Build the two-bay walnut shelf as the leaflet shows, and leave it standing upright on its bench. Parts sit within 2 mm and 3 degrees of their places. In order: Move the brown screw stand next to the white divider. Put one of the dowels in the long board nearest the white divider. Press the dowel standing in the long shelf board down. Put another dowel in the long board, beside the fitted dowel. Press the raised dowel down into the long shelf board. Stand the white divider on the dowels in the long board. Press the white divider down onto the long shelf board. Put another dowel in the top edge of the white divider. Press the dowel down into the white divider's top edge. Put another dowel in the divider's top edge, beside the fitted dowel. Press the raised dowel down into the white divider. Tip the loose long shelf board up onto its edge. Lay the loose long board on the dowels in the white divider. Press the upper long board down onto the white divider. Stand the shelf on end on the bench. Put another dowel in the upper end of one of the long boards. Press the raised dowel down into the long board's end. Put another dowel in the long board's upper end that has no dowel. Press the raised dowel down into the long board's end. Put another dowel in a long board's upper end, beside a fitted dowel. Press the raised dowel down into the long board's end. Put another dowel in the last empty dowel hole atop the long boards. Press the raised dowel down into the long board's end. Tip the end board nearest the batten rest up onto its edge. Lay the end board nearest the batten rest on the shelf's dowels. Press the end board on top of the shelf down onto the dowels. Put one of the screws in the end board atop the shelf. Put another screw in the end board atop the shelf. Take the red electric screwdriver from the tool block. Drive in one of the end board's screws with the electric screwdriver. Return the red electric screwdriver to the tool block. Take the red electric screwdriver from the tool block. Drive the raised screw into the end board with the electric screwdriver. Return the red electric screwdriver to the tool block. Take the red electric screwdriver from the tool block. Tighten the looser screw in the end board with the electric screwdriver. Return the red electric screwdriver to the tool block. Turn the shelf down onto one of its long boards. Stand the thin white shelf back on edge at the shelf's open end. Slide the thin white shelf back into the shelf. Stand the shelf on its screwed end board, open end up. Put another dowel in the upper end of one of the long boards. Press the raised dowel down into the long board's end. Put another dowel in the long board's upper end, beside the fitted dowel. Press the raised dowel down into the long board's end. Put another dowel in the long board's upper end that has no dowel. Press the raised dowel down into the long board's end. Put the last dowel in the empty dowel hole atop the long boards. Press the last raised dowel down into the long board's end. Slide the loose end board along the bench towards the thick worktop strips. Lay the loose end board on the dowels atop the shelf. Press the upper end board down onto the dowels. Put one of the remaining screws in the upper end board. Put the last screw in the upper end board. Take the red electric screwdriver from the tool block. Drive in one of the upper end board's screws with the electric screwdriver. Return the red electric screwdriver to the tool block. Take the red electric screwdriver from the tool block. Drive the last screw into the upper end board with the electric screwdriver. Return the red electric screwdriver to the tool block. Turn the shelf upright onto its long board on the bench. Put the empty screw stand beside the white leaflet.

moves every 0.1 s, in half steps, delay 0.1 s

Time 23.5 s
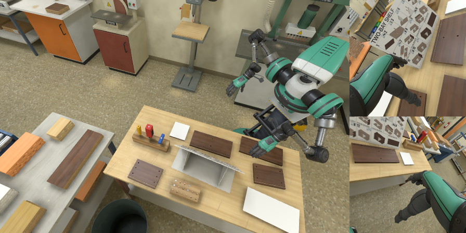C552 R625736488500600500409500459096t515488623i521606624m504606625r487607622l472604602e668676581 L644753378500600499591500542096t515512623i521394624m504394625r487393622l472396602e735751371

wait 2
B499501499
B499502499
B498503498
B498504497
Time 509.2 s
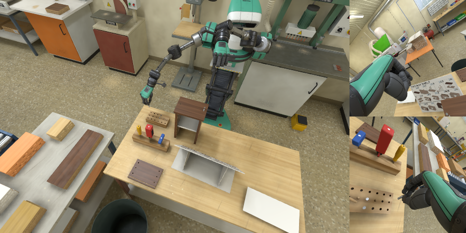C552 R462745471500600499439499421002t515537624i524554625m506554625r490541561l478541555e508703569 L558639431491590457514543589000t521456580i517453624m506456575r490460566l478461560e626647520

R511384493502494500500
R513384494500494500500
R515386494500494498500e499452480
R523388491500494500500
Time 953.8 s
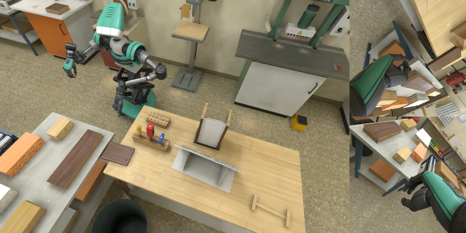C552 R303745538498600497475496403016t515531625i524562626m506562625r490540566l479539559e281757616 L396772466472500404499400501000t533422595i529391622m506460564r490463558l478462555e482737543

R498542498502500498500e505556480 L500544498502500498500e500554498
R499554496e503568476 L500556498e501564496
R498544498e501560478 L498544498e502552498
R502534502e499554476 L502534502e502544498
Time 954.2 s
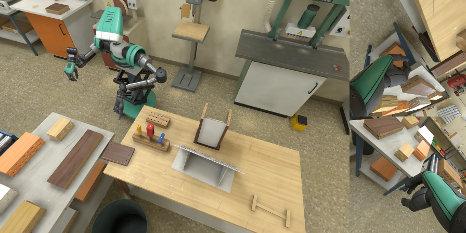C552 R303756537499600498475498403016t515531625i524562626m506562625r490540566l479539559e282770612 L396782465472501404498400499000t533422595i529391622m506460564r490463558l478462555e482748543

R503514506498500502500e499538474 L501512504498500502500e504530499
R503496504e502516482 L502498502498500502500e504514501
hold
hold
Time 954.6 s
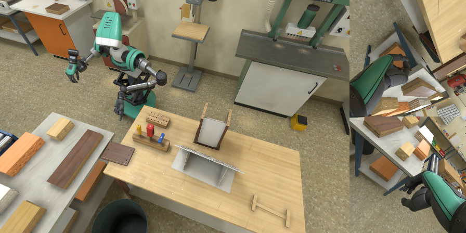C552 R303757537498600497475496403016t515531625i524562626m506562625r490540566l479539559e282775608 L396783466472500404499400500000t533422595i529391622m506460564r490463558l478462555e483752543

hold
hold
Lt500501502
Lt499514515i498501501m500502510r500502503l500501500
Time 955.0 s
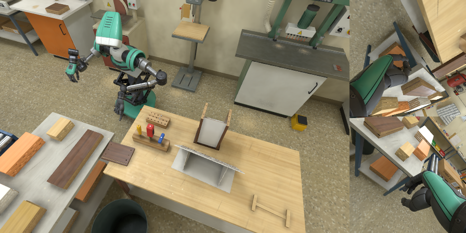C552 R303757537498600497475497403016t515531625i524562626m506562625r490540566l479539559e282775608 L396784466472500404499400500000t533422595i529391622m506460564r490463558l478462555e483752543

Lt495541529i495502502m499492538r500503522l502505510
Lt490564529i493506503m499464556r498477556l500497537
Lt487567516i494503502m498441548r496444559l496465552
Lt488546502m498447524r498430537l489434536
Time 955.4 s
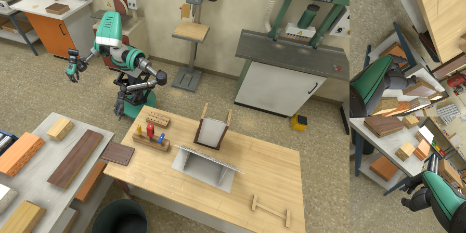C552 R304757537498600497475497403016t515531625i524562626m506562625r490540566l479539559e282775608 L396784466472500404499400500054t524481628i522395624m504430621r488444614l478460593e483752543

L500498500t492528496m500466505l494437510
Lt495516496i500499500m500484499r501479498l499466494
Lr500493498l501489495
Ll501496498
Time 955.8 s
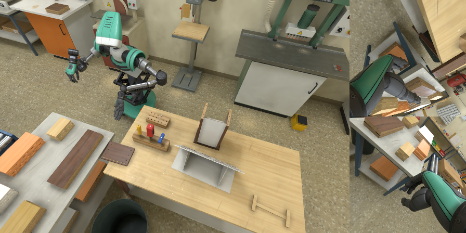C552 R304757538498600497475497403016t515531625i524562626m506562625r490540566l479539559e282775608 L396783466472500404499400500096t515511623i521395624m504395625r488395622l470399604e483752543

Ll502497498
Lt500494501i500505501m500502500r500502500l501500500
L508504487t500488501i500511501m500508500r500508500l500504502
L518508468t500484501i500515501m500513500r500513500l500508504
L526512455t500487500i500512500m500512500r500512500l500508504
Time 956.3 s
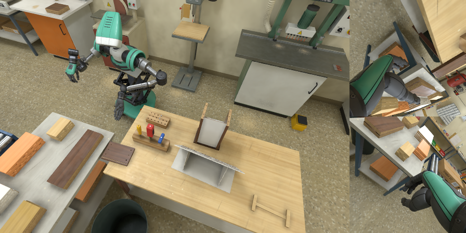C552 R303757538498600497475497403016t515531625i524562626m506562625r490540566l479539559e282775608 L397784464472500404499400500087t515503624i521403625m504399625r488399621l472399604e483752543

L527512449500498500500t500488500i500512500m500512500r500512500l500506503
L527514449t500488500i500512500m500512500r500512500l500508503
L527512449500500502500t500492500i500510500m500512500r500512500l500511502
L529514449t500495500i500505500m500505500r500505500l501511501
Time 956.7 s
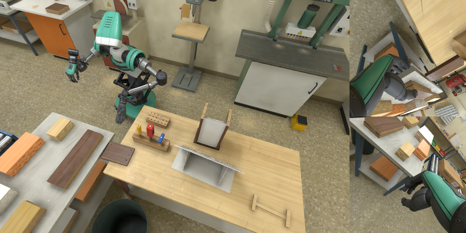C552 R304757537498600497475497403016t515531625i524562626m506562625r490540566l479539559e282775608 L403787453473500404499400500055t515487624i521419625m504415625r488415621l472409609e483753543

L527514449t500498500i500502500m500505500r500505500l500505500
L520516454t500493500i500504500m500502500l500504500
L513516459t500501500i500501500m500501500r500501500l500501500
L509518463t500494500i500504500m500502500r500501500l500502500
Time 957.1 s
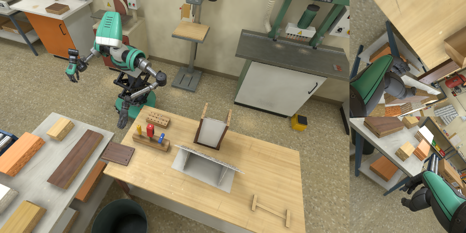C552 R304757537498600497475497403016t515531625i524562626m506562625r490540566l479539559e282775608 L408790443473500404500400500044t515482624i521424625m504421625r488422621l472419609e481756542

L505520464500498500500t500502500i500498500
L501522464
L501522466
L501520466
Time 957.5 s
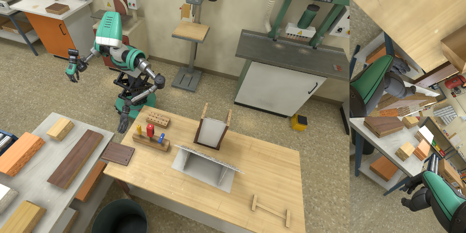C552 R304757537498600497475497403016t515531625i524562626m506562625r490540566l479539559e282775608 L409795435473500404500400500045t515483624i521423625m504423625r488422621l472420609e477763539

L499516466
L494512467
L492506467
L492502467
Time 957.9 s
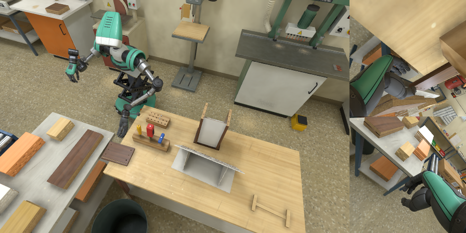C552 R304757537498600497475497403016t515531625i524562626m506562625r490540566l479539559e282775608 L408798427473500404500400500046t515483624i521422625m504423625r488422621l472420609e471768536

L492498469
L492498471
L492498473
L494500481
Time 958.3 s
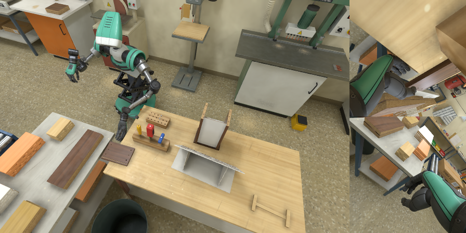C552 R304757537498600497475497403016t515531625i524562626m506562625r490540566l479539559e282775608 L406798420473500404500400500046t515483624i521422625m504423625r488422621l472420609e465771533

hold
hold
hold
L500498500
hold
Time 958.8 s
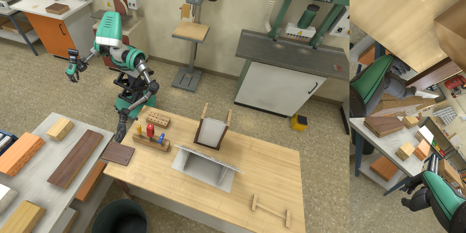C552 R304757537498600497475497403016t515531625i524562626m506562625r490540566l479539559e282775608 L406798419473500404500400500046t515483624i521422625m504423625r488422621l472420609e464772533

L497500492500502500500
L495502479
L494502473498502500500
L492502471
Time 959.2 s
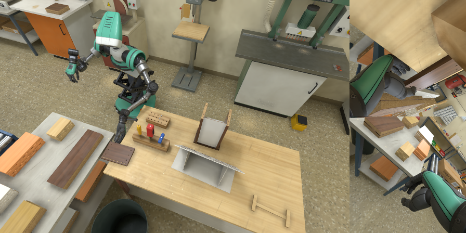C552 R304757537498600497475497403016t515531625i524562626m506562625r490540566l479539559e282775608 L405799415472500404500400500046t515483624i521422625m504423625r488422621l472420609e461773531

L492500471
L492498471
L492500471
L492500471
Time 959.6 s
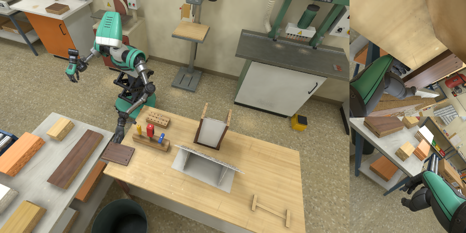C552 R304757537498600497475497403016t515531625i524562626m506562625r490540566l479539559e282775608 L403799409472500404500400500046t515483624i521422625m504423625r488422621l472420609e454773528

L492498473
L493498475
L494498483
hold
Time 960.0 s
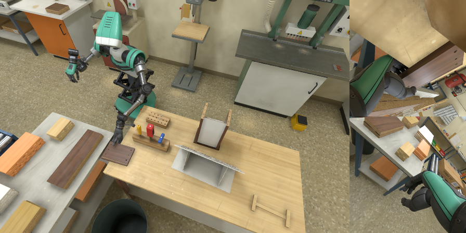C552 R303757537498600497475497403016t515531625i524562626m506562625r490540566l479539559e282775608 L401799403472500404500400500046t515483624i521422625m504423625r488422621l472420609e447773526

hold
L502500502
hold
hold
L500502500t500498500i500502500m500501500r500502500l500501500
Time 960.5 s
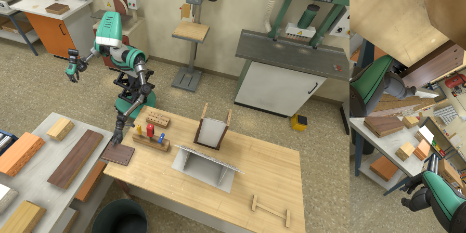C552 R304757537498600497475497403016t515531625i524562626m506562625r490540566l479539559e282775608 L401799403472500404500400500046t515483624i521422625m504423625r488422621l472420609e447773525

Lt500495500i500505500m500505500r500505500l500504500
Li500505500l500504500
Lt500496500i500505500m500505500r500505500l500504500
Lt500496500i500505500m500505500r500505500l500505500
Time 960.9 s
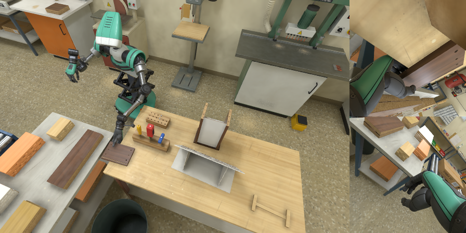C552 R304757537498600497475497403016t515531625i524562626m506562625r490540566l479539559e282775608 L401799403472500404500400500036t515479624i521428625m504428625r488427622l472424609e447773525

Lt500496500i500505500m500505500r500505500l500505500
Lt500496500i500506500m500505500r500505500l500505500
Lt500496500i500505500m500505500r500505500l500505500
Lt500496500i500506500m500505500r500505500l500505500
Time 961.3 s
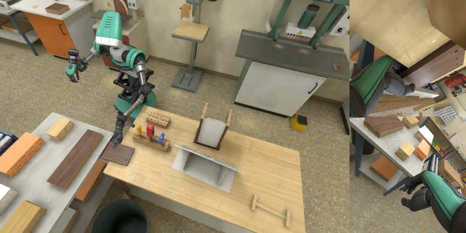C552 R304757537498600497475497403016t515531625i524562626m506562625r490540566l479539559e282775608 L401799403472500404500400500025t515474625i521435626m504434625r488434622l472430609e447773525

Lt500495500i500506500m500505500r500505500l500505500
Lt500495500i500506500m500505500r500505500l501506500
Lt500495500i500506500m500505500r500505500l501506500
Lt500495500i500501500m500505500r500505500l500506500
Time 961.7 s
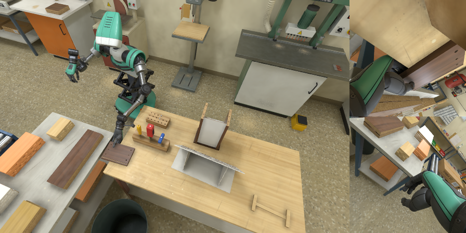C552 R304757537498600497475497403016t515531625i524562626m506562625r490540566l479539559e282775608 L401799403472500404500400500014t515469625i521440626m504440626r488440622l473437609e447773526

Lt500495498i500505498m500502499r500506500l500507500
Lt503474489i499515493m500506496r500504499
Lt506456475i499525488m501512493r500507497
Lt508449467i499528485m501514493r501509496l501504499
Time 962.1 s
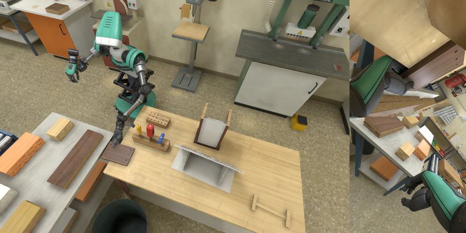C552 R304757537498600497475497403016t515531625i524562626m506562625r490540566l479539559e282775608 L401799403472500404499400500010t515467624i520443625m504442624r487442622l472442610e447773525

L500500502500500502500t508451468r501508497
L500500502
Li499528486l501505499
hold
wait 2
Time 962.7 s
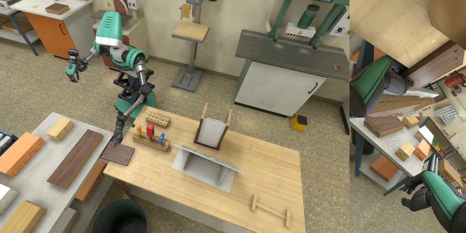C552 R303757537498600497475497403016t515531625i524562626m506562625r490540566l479539559e282775608 L401799403472499404499400501010t516467624i521443625m504442624r487442622l472443610e447773526

hold
L502500502
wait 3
L500492500
L500484500
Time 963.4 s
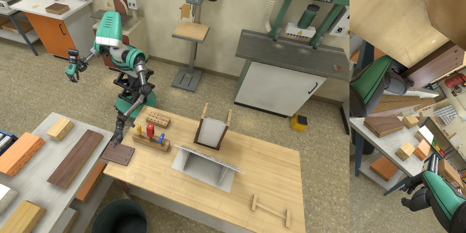C552 R303757537498600497475497403016t515531625i524562626m506562625r490540566l479539559e282775608 L401799404472499404499400501009t516467624i521443625m504442624r487443622l472443610e447773526

L500478500t507451468r501509496l502504499
L500476500
L500476500
L500480502t505452468i498530484m501512494r501507497l500501499
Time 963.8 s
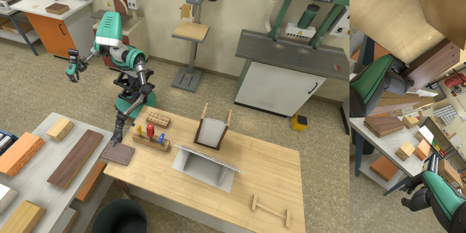C552 R304757537498600497475497403016t515531625i524562626m506562625r490540566l479539559e282775608 L402795404472500404500400500009t518466624i521442626m504443624r488444621l473446609e448771525

L500486502
hold
Lt503453469l500501500
hold
hold
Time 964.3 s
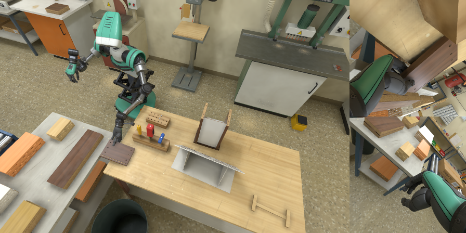C552 R304757537498600497475497403016t515531625i524562626m506562625r490540566l479539559e282775608 L401793404472500404500400500009t518466623i521441626m505443624r488445621l473447609e448771525

hold
L502496500
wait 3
L500484502501500508500
L498470502504500517500
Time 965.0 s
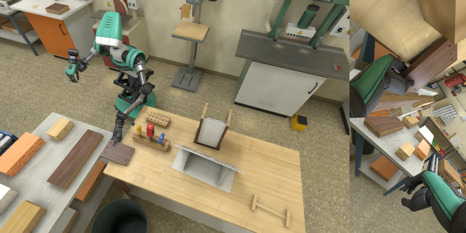C552 R304757537498600497475497403016t515531625i524562626m506562625r490540566l479539559e282775608 L402793404472500404501400500009t518466623i521441626m505443624r488445621l473447609e449771525

L498460502505500521500t502453469i498531483l502500500
L497458504505500523500t501453470m500512495l500499500
L499456504505500523500
L497458504507502525500i498532483l499501499
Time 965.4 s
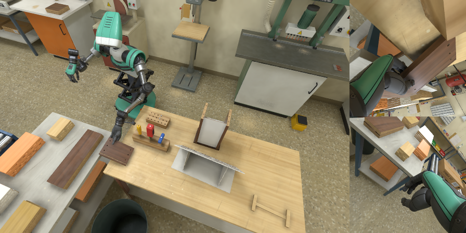C552 R304757537498600497475497403016t515531625i524562626m506562625r490540566l479539559e282775608 L401785404472500404517402495009t518465623i520441626m505443625r488446621l474446609e450769525

L497458504506502527500
L499460504506500527500
L499460504506500527500
L499458506506500529500
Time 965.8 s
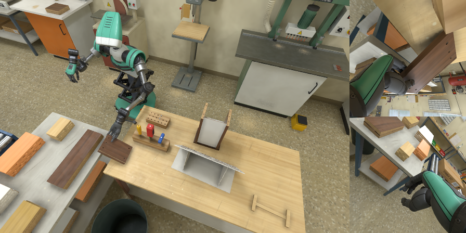C552 R304757537498600497475497403016t515531625i524562626m506562625r490540566l479539559e282775608 L401777405472500404536407490009t519465623i521440626m505443625r488446621l473447608e451768525

L499460506506500529500
L499462506508500527500t499454470
L499462506508500527500
L501462506506500529500
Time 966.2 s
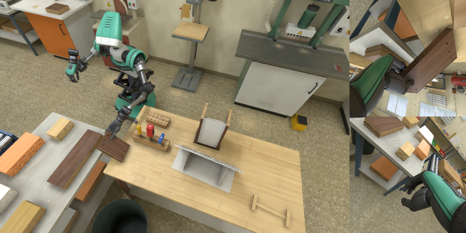C552 R304757537498600497475497403016t515531625i524562626m506562625r490540566l479539559e282775608 L400769406472500404555418484009t518465623i521441626m505443625r488446621l473447608e451767525

L503464506506500529500
L503466506506500529500
L503466508506500529500
L503466508508500527500
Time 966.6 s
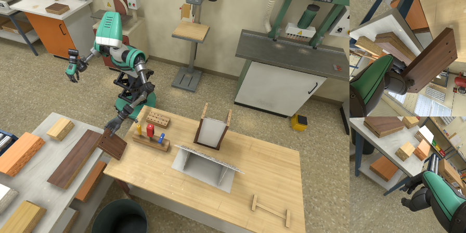C552 R304757537498600497475497403016t515531625i524562626m506562625r490540566l479539559e282775608 L401762407472499404572433480009t518465623i521441626m505443625r488446621l473447608e452767525

L503470506507500523500
L501476504504500519500t498454471m500512494l502501500
L500486502501500510500
hold
